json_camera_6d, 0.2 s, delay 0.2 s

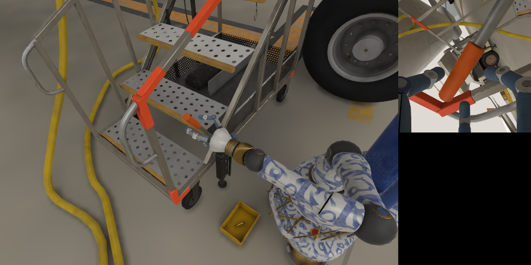R -12 -20 824, -77 -44 47, -51 86 -5, 65, tips 0 -41 146, 35 20 146, -35 20 147. Camera 1483, -8 -67 -74
{"arm": {"position": [-0.012, -0.020, 0.824], "rotation": [0.382, 0.276, 0.882, -0.514, 0.857, -0.046], "gripper": 0.065, "thumb": [0.000, -0.041, 0.146], "index": [0.035, 0.020, 0.146], "middle": [-0.035, 0.020, 0.147]}}

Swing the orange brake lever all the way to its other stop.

{"arm": {"position": [-0.043, -0.040, 0.846], "rotation": [0.387, 0.269, 0.882, -0.510, 0.859, -0.039], "gripper": 0.052, "thumb": [0.000, -0.035, 0.146], "index": [0.030, 0.017, 0.146], "middle": [-0.028, 0.016, 0.146]}}
